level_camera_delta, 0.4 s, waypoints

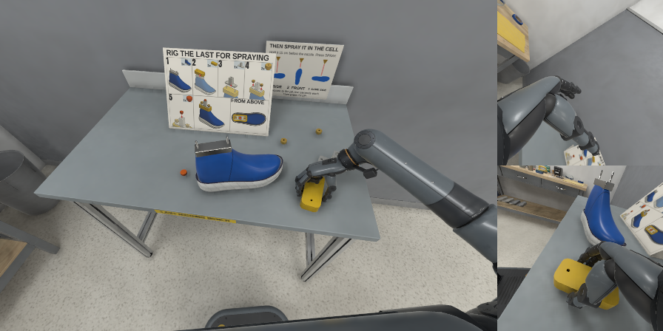R 203 571 344, -13 93 -35, -94 0 34, 60, tips 17 9 123, 27 86 124, 6 84 125, -13 40 67. L -553 125 104, 44 -13 89, 88 -13 -45, 96, tips 17 13 122, 29 -106 124, 6 -107 125, -18 -107 121. Base. Head -4 51. Camera 593, 0 78 63, 100 0 0

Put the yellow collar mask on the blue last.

R500501500500500500481t500510500i500495500m500495499r500500498 L500500501 B500500500 E501500
